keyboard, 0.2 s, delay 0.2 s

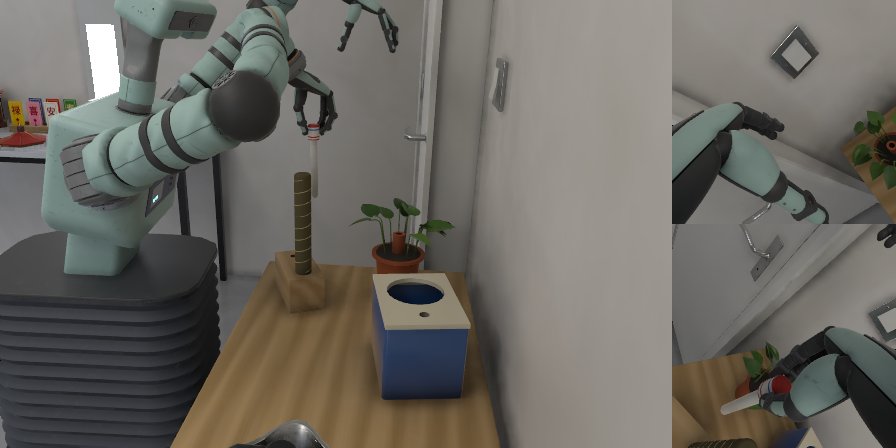R -38 224 1091, 0 100 0, 91 0 42, 15, tips 13 22 105, 18 49 106, 3 51 105. L 61 82 1183, 0 100 0, -100 0 3, 81, tips 13 10 103, 18 -89 104, 3 -90 105. Base. Camera 569, 0 36 93, 100 -1 0

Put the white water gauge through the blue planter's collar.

R> d33 r6 s33 q2 x15
